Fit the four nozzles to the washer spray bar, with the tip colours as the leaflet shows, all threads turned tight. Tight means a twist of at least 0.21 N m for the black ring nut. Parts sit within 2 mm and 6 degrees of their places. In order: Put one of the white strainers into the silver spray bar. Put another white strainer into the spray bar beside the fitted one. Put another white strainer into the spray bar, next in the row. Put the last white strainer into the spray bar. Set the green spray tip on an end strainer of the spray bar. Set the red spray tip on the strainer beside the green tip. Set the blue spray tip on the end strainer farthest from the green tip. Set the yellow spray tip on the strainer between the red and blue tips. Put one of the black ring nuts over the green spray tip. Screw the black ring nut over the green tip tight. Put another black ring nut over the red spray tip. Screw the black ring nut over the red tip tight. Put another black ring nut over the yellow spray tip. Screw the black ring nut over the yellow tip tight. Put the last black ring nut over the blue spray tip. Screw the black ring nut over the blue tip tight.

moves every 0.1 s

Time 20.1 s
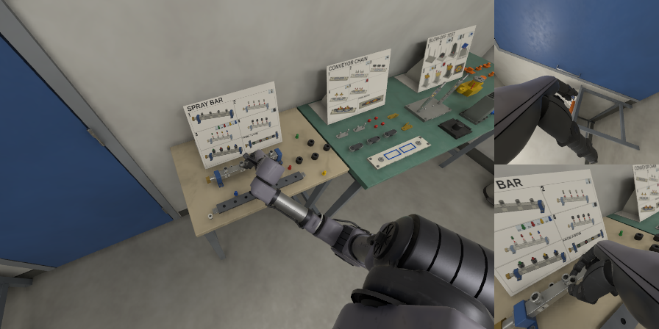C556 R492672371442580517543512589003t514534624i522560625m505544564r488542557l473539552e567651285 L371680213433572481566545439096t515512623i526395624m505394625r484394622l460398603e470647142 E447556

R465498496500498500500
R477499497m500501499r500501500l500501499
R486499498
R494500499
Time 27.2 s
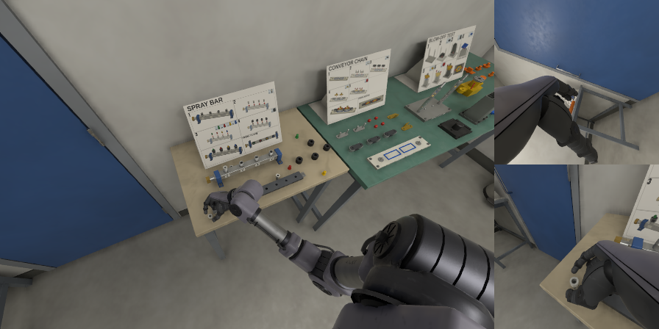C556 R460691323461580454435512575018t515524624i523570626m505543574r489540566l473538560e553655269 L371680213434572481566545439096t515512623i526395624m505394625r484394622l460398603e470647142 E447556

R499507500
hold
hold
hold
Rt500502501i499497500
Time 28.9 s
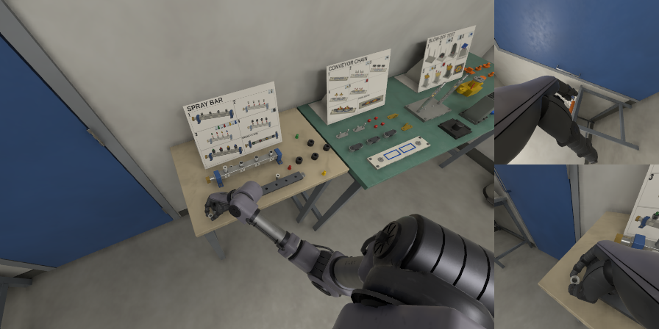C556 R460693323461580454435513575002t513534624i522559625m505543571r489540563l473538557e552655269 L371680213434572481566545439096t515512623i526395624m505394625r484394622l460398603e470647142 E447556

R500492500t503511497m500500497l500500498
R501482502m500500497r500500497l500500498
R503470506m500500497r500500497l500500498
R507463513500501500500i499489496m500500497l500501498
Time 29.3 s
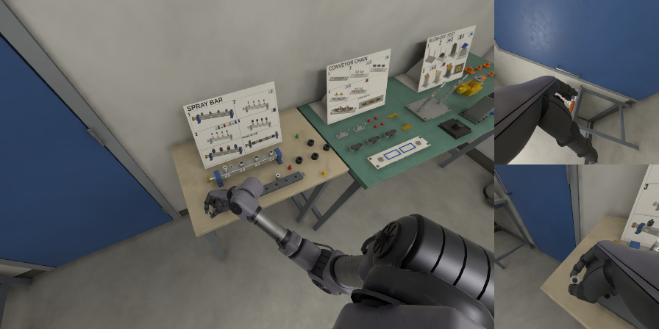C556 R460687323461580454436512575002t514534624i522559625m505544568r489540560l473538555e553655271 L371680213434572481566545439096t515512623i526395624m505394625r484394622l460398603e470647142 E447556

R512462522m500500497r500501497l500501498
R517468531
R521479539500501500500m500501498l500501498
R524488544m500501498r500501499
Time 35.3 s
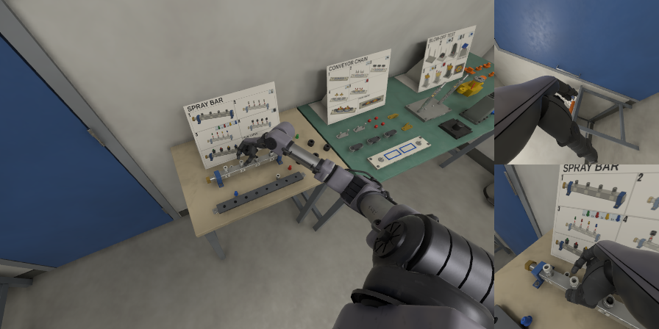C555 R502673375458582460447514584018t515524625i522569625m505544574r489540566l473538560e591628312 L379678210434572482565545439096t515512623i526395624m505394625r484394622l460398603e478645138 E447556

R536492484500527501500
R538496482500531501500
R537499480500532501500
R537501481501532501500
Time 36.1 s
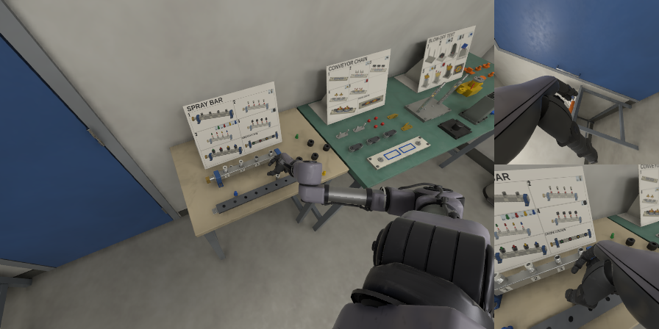C556 R522676366442581509531512594018t515523625i522569625m505544574r489540566l473538560e614619299 L371680213434573482566545439096t515512623i526395624m505394625r484394622l460398603e470647142 E447556

R522517489500523500500
R516515493500515500500
R510511496500507500500
R507507499
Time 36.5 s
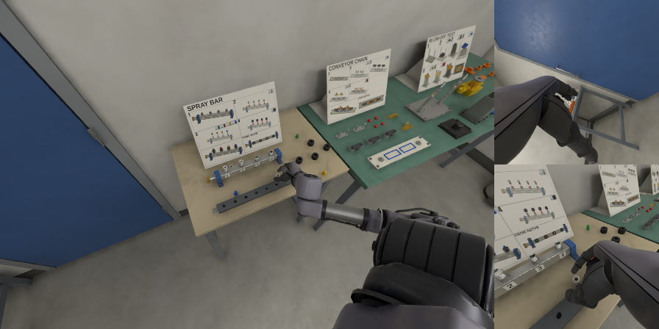C556 R529681363445581521551513585018t515523625i522569625m505544574r489540566l473538560e612628288 L371680213434572481566545439096t515512623i526395624m505394625r484394622l460398603e470647142 E447556

hold
R501501500
hold
hold
hold
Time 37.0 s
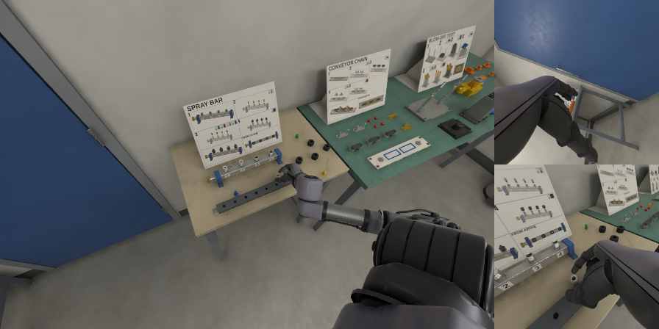C556 R531682363445581522552513584018t515523624i522569625m505544574r489540566l473538560e612627287 L371680213434572481566545439096t515512623i526395624m505394625r484394622l460398603e470647142 E447556

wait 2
R500503502
R501506505
R502512509
R503517511
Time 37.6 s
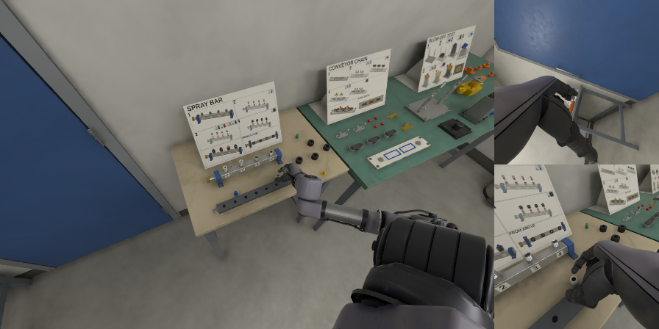C556 R531685365445581522552513584018t515523625i522569625m505544574r489540566l473538560e610629287 L371680213434572481566545439096t515512623i526395624m505394625r484394622l460398603e470647142 E447556

R502518510
R502516507
R501512504
R501507502
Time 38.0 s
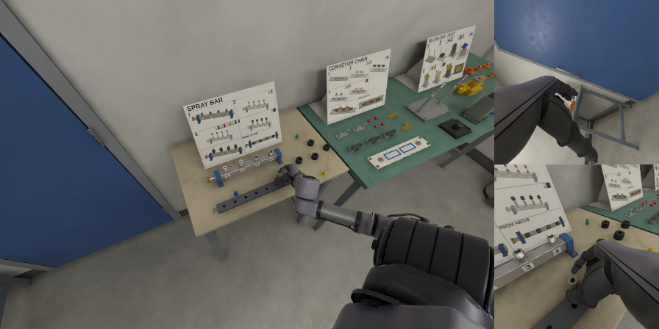C556 R532692368445581522552513585018t515523624i522569625m505544574r489540566l473538560e607633286 L371680213434572481566545439096t515512623i526395624m505394625r484394622l460398603e470647142 E447556

hold
hold
hold
Rt500505500i500498500
Rt500506500i500496500
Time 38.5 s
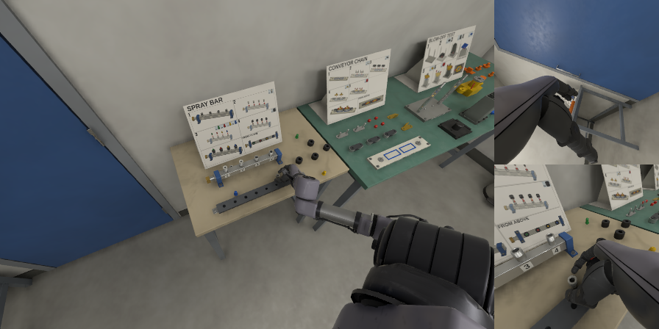C556 R532693369445581522552513584018t515524625i522569625m505544574r489540566l473538560e606633286 L371680213434572481566545439096t515512623i526395624m505394625r484394622l460398603e470647142 E447556

Rt500506500
Rt500505500i500496500
Rt500504500i500496500
Rt500504500i500496500
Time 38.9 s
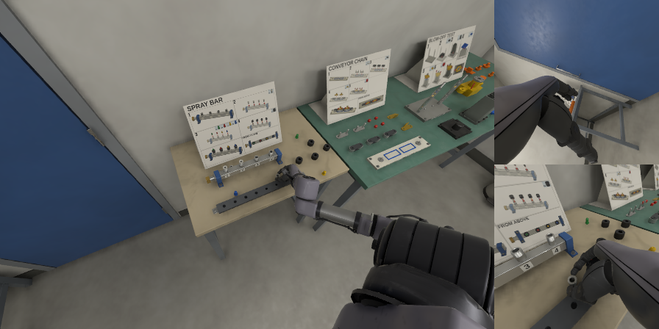C556 R532693369445581522552513584007t515531625i522564625m505544574r489540566l473538560e606633286 L371680213434572481566545439096t515512623i526395624m505394625r484394622l460398603e470647142 E447556

Rt500505500i500496500
Rt500505500i500496500
Rt500503499i500498499
Rt501506498i500493498m500500498r500500498l500500498
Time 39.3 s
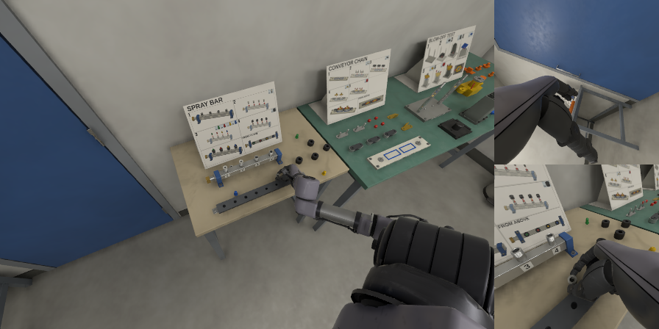C556 R532693369445581522552513584004t515534625i522562626m505544574r489540566l473538560e607633286 L371680213434572481566545439096t515512623i526395624m505394625r484394622l460398603e470647142 E447556

Rt501511496i499489496m500500497r500500497
Rm500500497l500500497
R499497500t502512496i499489496m500500497r500500497
R499493500m500500497r500500497l500500498
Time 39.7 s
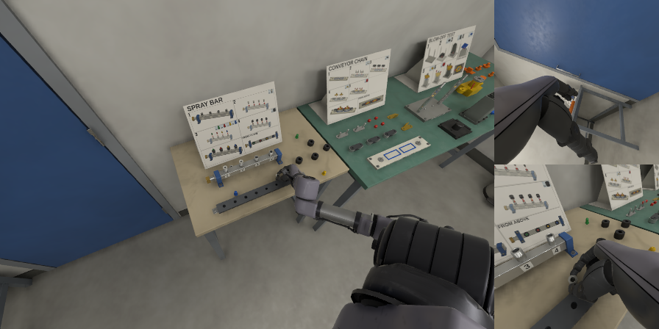C556 R532692369445581522552513584002t514535624i522561625m505544571r489540563l473538557e607633286 L371680213434572481566545439096t515512623i526395624m505394625r484394622l460398603e470647142 E447556

R499484501t503511497m500500497l500500498
R498474502m500500497r500500497l500500498
R493466507501499500500
R485464514m500500497r500501497l500501498
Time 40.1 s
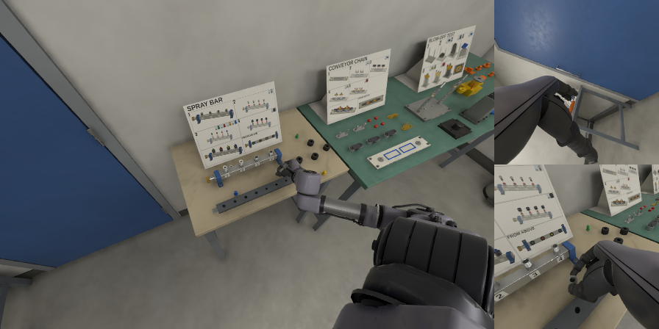C556 R530682370445580522552512585003t514535624i522561625m505544567r489540559l473538555e611626293 L371680213434573482566545439096t515512623i526395624m505394625r484394622l460398603e470647142 E447556

R478471519
R472480523500499500500m500500497r500501498l500501498
R472488523
R476493520
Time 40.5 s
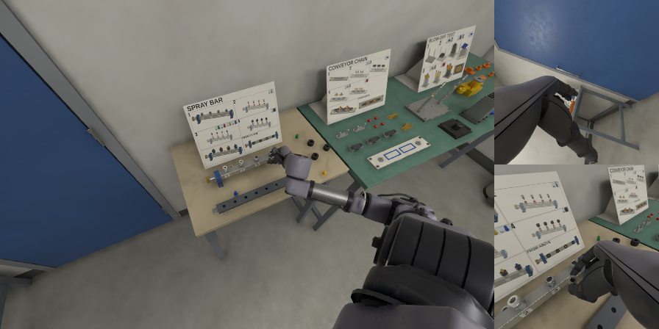C556 R520673379445580521551512585003t514535624i522561625m505544564r488541557l473539553e601631300 L371680213434572481566545439096t515512623i526395624m505394625r484394622l460398603e470647142 E447556

R483496514500500500500m500501499r500501499l500501498
R490498509
R495499505
hold
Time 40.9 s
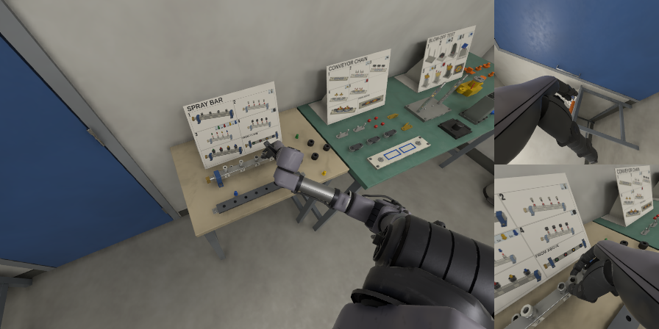C556 R514671383445580521551512585003t514535624i522561625m505545563r488542556l472540551e593636300 L371680213434572481566545439096t515512623i526395624m505394625r484394622l460398603e470647142 E447556

R500500501
hold
hold
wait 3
R495500502499500500500
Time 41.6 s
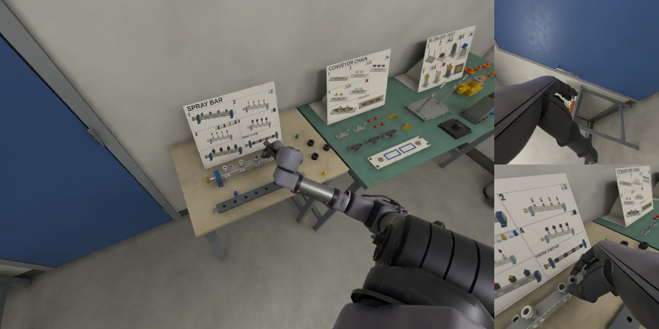C556 R514671384445581521551512585003t514535624i522561625m505545563r488542556l472540551e593636300 L371680213434572481566545439096t515512623i526395624m505394625r484394622l460398603e470647142 E447556

R489501504
R484501506498500501500
R485502505t504511497r500501500
R490503504
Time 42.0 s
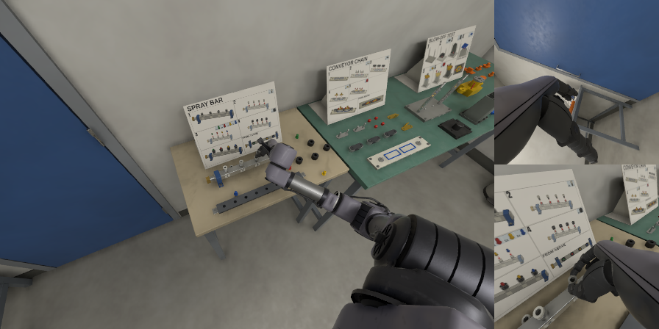C555 R517670382444580520551515585003t515534624i522561625m505545563r488543556l472540551e594638296 L379678210433572482565545439096t515512623i526395624m505394625r484394622l460398603e478645138 E447556

R494505502
R497507501
R500508500
R500509500
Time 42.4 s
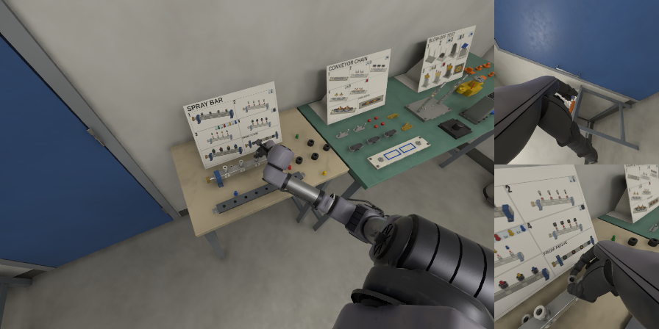C556 R507675386444580520550514585003t516534624i522561625m505545563r488543556l472540551e582642299 L371680213434572481566545439096t515512623i526395624m505394625r484394622l460398603e470647142 E447556

R500510500
R500509500
R500508500
R501507500
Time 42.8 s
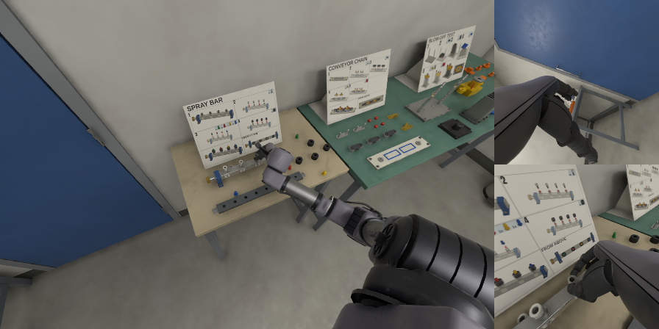C556 R507679386444581519550514585003t516534624i522561625m505545563r488543556l472540551e580643298 L371680213434572481566545439096t515512623i526395624m505394625r484394622l460398603e470647142 E447556

R500505500
R500503500
hold
hold
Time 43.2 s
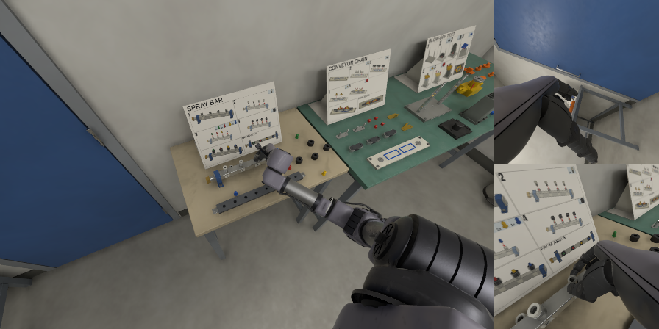C556 R507680386444580520550514585004t516534625i522561625m505545563r488543556l472540551e580643297 L371680213434572481566545439096t515512623i526395624m505394625r484394622l460398603e470647142 E447556

Rt501506498i500495498
Rt500501500i500500501
Rt500499500i500501500
hold
Rt500499500i500501499
Rt500499500
Rt500496500i500504500
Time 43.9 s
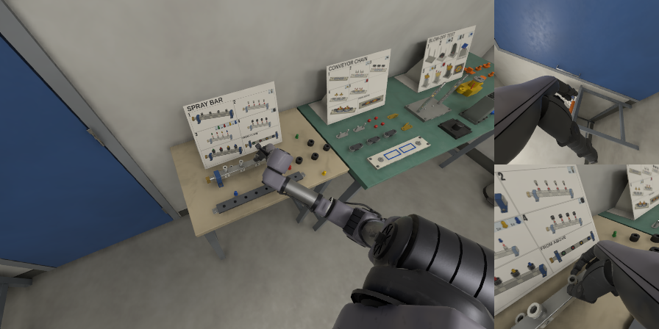C556 R507680386444580520550514585007t515532625i522563625m505545563r488543556l472540551e580643297 L371680213434572481566545439096t515512623i526395624m505394625r484394622l460398603e470647142 E447556

Ri500503500
Rt500496500m500499503r500499502l500499502
Rm500500506r500499505l500499504
Ri500499501m500500506r500499505l500499504
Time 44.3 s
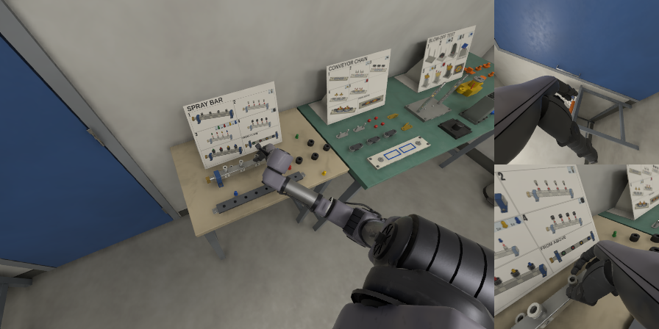C556 R507680386444580520550514585012t515528625i522566625m505544565r488543557l472539552e580643297 L371680213434572481566545439096t515512623i526395624m505394625r484394622l460398603e470647142 E447556

Rm500500506r500499505l500499505
Rm500499505r500499505l500499505
Rm500499504r500499504
Rm500500503r500499503
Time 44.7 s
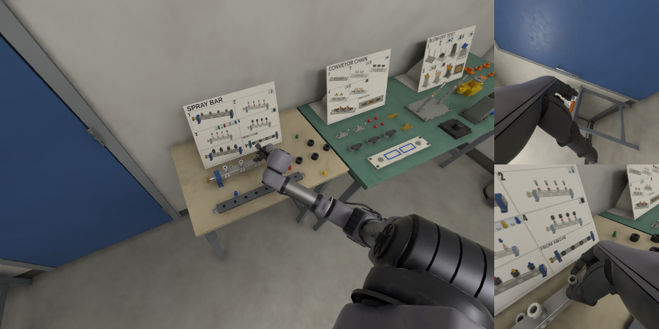C556 R507680386444580520550514585012t515527625i522565626m505543573r489541564l473538558e580643297 L371680213434572481566545439096t515512623i526395624m505394625r484394622l460398603e470647142 E447556

R500497500i500501500
R499491500l500500501
R498485500501495499500
R495480501503486498500
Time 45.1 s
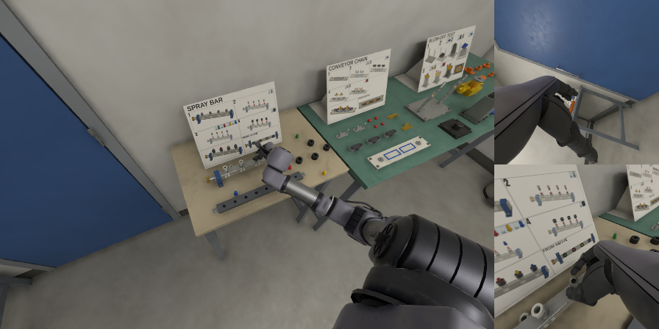C556 R507677386444581519548514587012t515527625i522566626m505544574r489540566l473538560e581642299 L371680213434572481566545439096t515512623i526395624m505394625r484394622l460398603e470647142 E447556

R493479501505475496500
R491481501507467494500
R487483501509462493500
R483487500509461493500
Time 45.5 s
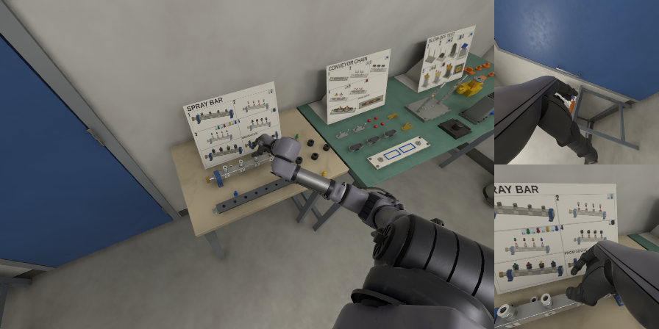C556 R503669386446584502506502600012t515527625i522566626m505544574r489540566l473538560e590633307 L371680213434573482566545439096t515512623i526395624m505394625r484394622l460398603e470647142 E447556

R480491500509460493500
R478494500509460493500
R477496500509460493500
R477499500509460493500
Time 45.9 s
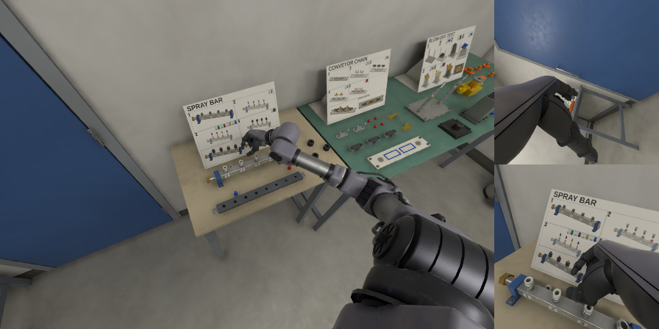C556 R494666385460590485449492586012t515527625i522566626m505544574r489540566l473538560e587628315 L371680213434572481566545439096t515512623i526395624m505394625r484394622l460398603e470647142 E447556

R477502500509460493500
R477504499509460493500
R478507498509461493500
R479509497510460493500
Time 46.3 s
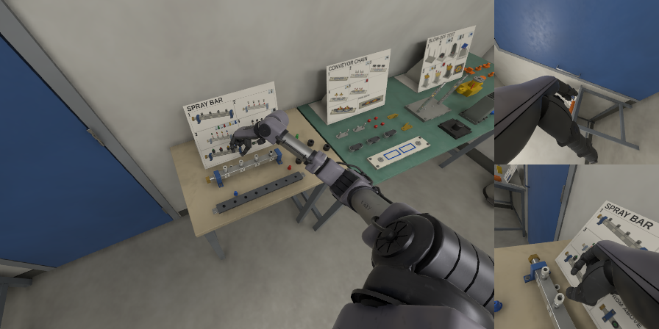C556 R486668385480596480410490542012t515527625i522566626m505544574r489540566l473538560e569630322 L371680213434572481566545439096t515512623i526395624m505394625r484394622l460398603e470647142 E447556

R480511497510460493500
R482513498509461493500
R486513498508466493500
R489511498507473494500
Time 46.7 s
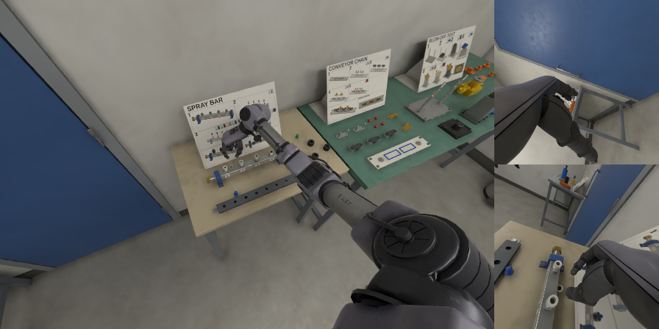C555 R488672380499599487401497488012t515527625i522566626m505544574r489540566l473538560e552625322 L379678210433572482565545439096t515512623i526395624m505394625r484394622l460398603e478646138 E447556

R493509498505481496500
R494508499
R496506500501498499500
R498504500
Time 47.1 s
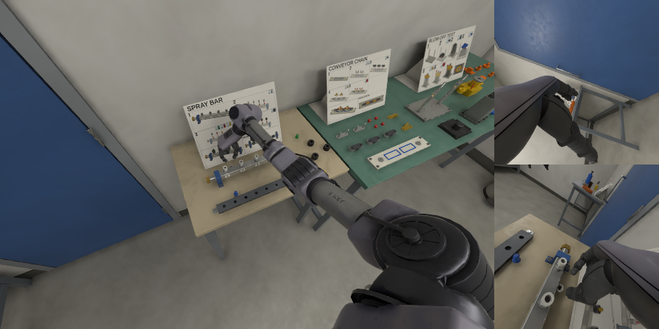C555 R485676379504600492404501471012t515527625i522566626m505544574r489540566l473538560e543621323 L379678210433572482565545439096t515512623i526395624m505394625r484394622l460398603e478645138 E447556

hold
hold
hold
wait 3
R499500502
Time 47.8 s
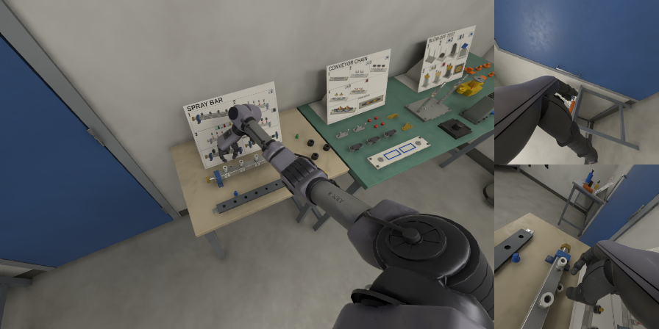C556 R476678383504600492405502470012t515527625i522566626m505544574r489540566l473538560e534623327 L371680213434572481566545439096t515512623i526395624m505394625r484394622l460398603e470647142 E447556

R498500504
hold
R500500501
hold
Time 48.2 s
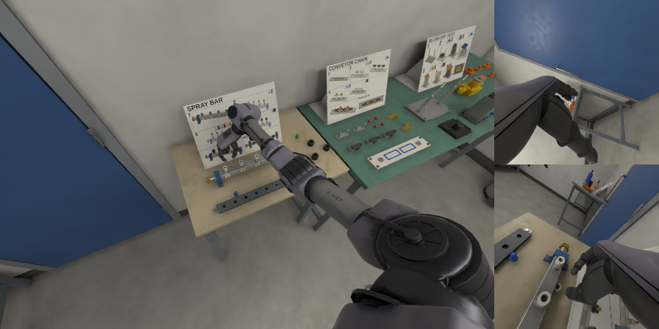C555 R485676380504600492404502471012t515527625i522566626m505544574r489540566l473538560e541620323 L379678210433572482565545439096t515512623i526395624m505394625r484394622l460398603e478645138 E447556

R500500501
hold
hold
hold
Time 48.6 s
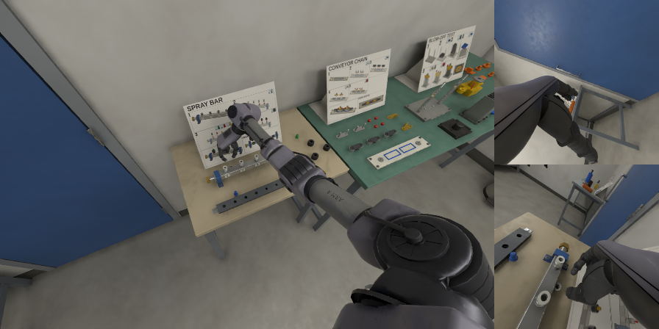C556 R476678385504600492405502470012t515527625i522566626m505544574r489540566l473538560e532622328 L371680213434572481566545439096t515512623i526395624m505394625r484394622l460398603e470647142 E447556

R501503498
R501507497
R501513496
R501517496
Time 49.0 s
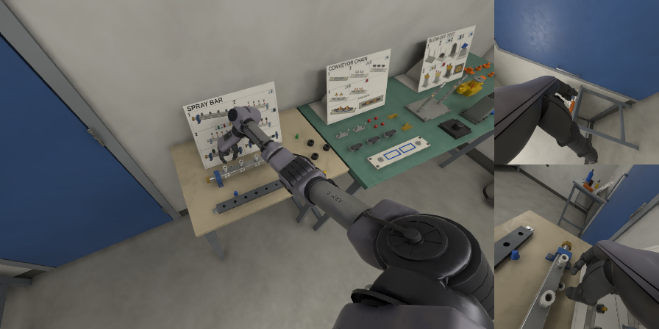C556 R476682383504600492405502470012t515527625i522566626m505544574r489540566l473538560e533623327 L371680213434572481566545439096t515512623i526395624m505394625r484394622l460398603e470647142 E447556

R501518498
R501518499
R500516500
R500514500
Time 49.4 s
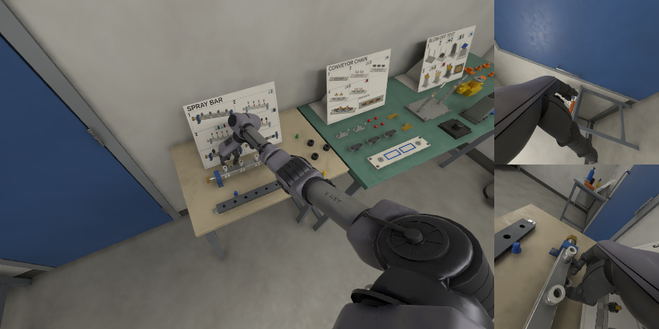C556 R476688383504600492405502470012t515527625i522566626m505544574r489540566l473538560e530622327 L371680213434572481566545439096t515512623i526395624m505394625r484394622l460398603e470647142 E447556

R501510499
R502508497
R502505497
R501503498
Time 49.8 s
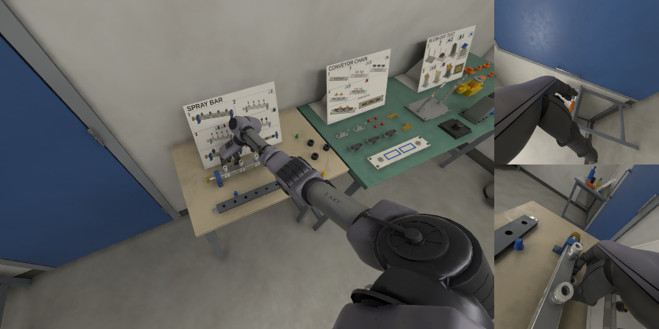C556 R477692382504600492405502470012t515527625i522566626m505544574r489540566l473538560e530623326 L371680213434572481566545439096t515512623i526395624m505394625r484394622l460398603e470647142 E447556

R500501499
hold
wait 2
Rt500503500i500497500
Rt500506500i500494500
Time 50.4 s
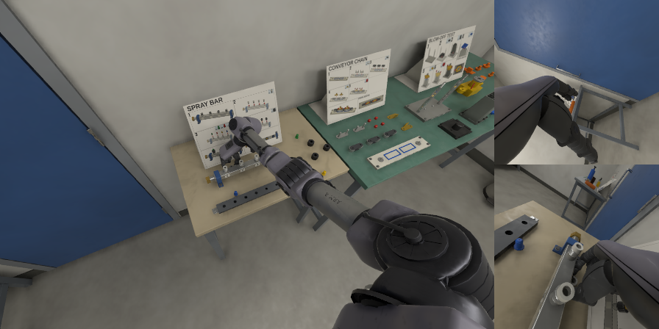C556 R477692382504600492405502470012t515528625i522566626m505544574r489540566l473538560e530623326 L371680213434572481566545439096t515512623i526395624m505394625r484394622l460398603e470647142 E447556

Ri500494500
Rt500506500i500493500
Rt500502499i500497499
Rt500506498i499494498m500500499l500500499
